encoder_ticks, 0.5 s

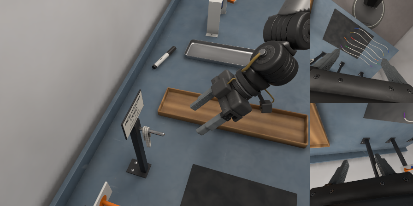R joints 6 93 -51 138 3 -39 89, 407 -415 1020, 73 12 -68, -10 99 7, 69. L joints 130 -5 -87 115 -69 35 -142, 313 -48 1251, 0 0 -100, 0 100 0, 110. Torso joints 847. Camera 470 -19 1563, 6 -64 -77, -100 0 -9
2118,3110,1464,3621,2087,1605,3057,69,3529,1988,1053,3361,1267,2444,437,110,847

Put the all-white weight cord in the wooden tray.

1986,2753,1418,3639,2738,1593,2302,57,3529,1989,1053,3362,1267,2443,437,110,847
